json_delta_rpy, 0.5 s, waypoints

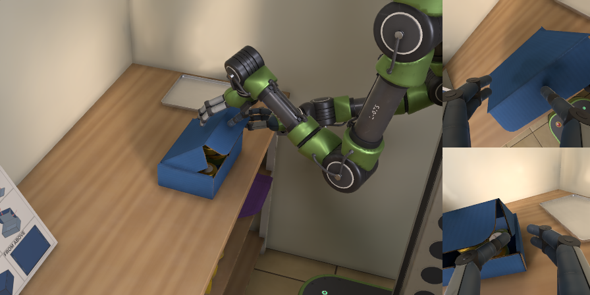R 483 -120 112, 97 -4 -25, -8 -99 -15, 30, tips 0 -18 144, 12 26 146, -12 31 146. L 518 31 194, 56 -4 -83, -63 -67 -39, 80, tips 0 49 145, 12 -48 147, -12 -48 147. Base. Camera 118 1341 1094, 23 -78 -59, -95 -31 4

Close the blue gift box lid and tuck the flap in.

{"right": {"position": {"x": 24.3, "y": -52.8, "z": 2.6}, "rotation": {"roll": -3.1, "pitch": 23.6, "yaw": 6.1}, "grip": 0.20, "thumb": {"thumb_x": 0.0, "thumb_y": -2.9, "thumb_z": 1.9}, "index": {"index_x": 0.0, "index_y": -4.2, "index_z": 0.0}, "middle": {"middle_x": 0.0, "middle_y": -10.3, "middle_z": 1.0}}, "left": {"position": {"x": 0.6, "y": 0.1, "z": -0.4}, "grip": 0.63, "thumb": {"thumb_x": 0.0, "thumb_y": -0.3, "thumb_z": 0.4}, "index": {"index_x": 0.0, "index_y": -0.3, "index_z": 0.0}, "middle": {"middle_x": 0.0, "middle_y": 0.3, "middle_z": 0.0}}, "base": {"forward": 0.2, "left": -0.1, "turn_left": 0.0}}
